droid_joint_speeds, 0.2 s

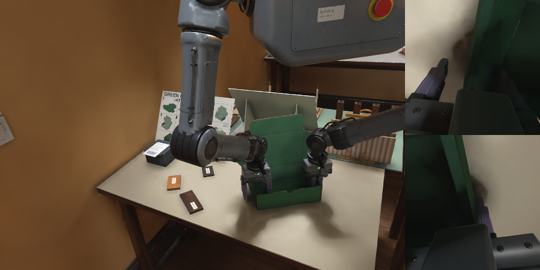R joints -15 16 -42 85 -3 -63 48, 195 -106 809, 0 0 -100, -1 -100 0, 13. L joints -19 16 -37 89 -3 -65 42, 196 119 822, 0 0 -100, -1 -100 0, 77. Torso joints 692. Base. Camera -652 327 1565, 88 -4 -48, -10 -99 -11

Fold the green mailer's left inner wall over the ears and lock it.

[0.00, 0.00, 0.00, 0.00, 0.00, 0.00, 0.00, 1.00, 0.19, 0.04, -0.34, -0.15, 0.33, -0.10, 0.03, 0.60, 0.000, 0.000, 0.000, 0.00]
